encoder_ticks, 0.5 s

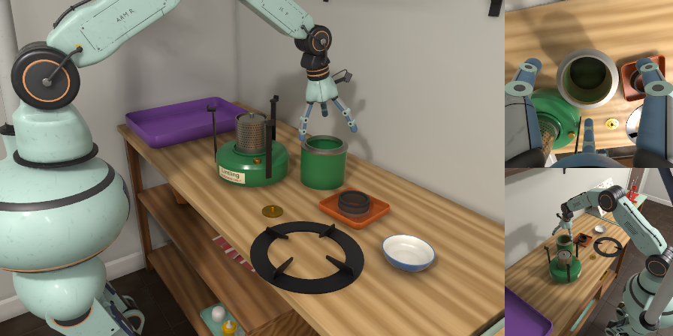R joints 8 49 72 1 40 121, 670 -92 177, 24 -4 -97, -61 -78 -12, 142, tips 0 -82 146, 71 41 146, -71 41 147. Torso joints 314. Base. Camera -111 -911 593, 48 75 -44, 84 -55 -1
2135,2605,2872,2054,2504,3426,142,0,-82,146,71,41,146,-71,41,147,314,0,0,2048

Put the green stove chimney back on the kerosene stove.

2136,2775,2621,2058,2740,3429,142,0,-82,146,71,41,147,-71,41,147,314,0,0,2048
